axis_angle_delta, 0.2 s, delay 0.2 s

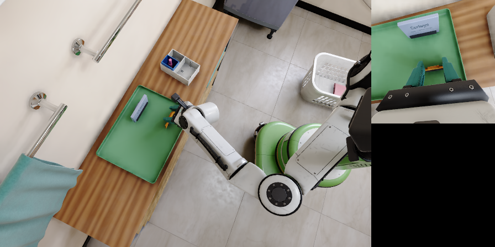R 850 -1 72, 59 -22 -78, -35 -94 0, 45. Base. Camera 800 310 937, -2 -31 -95, -99 -10 6

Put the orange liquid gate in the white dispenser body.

position: 0.0 0.0 0.0; rotation: 0.66 -0.53 0.53 0.1; gripper: 4.0
base: 0.0 0.0 0.0
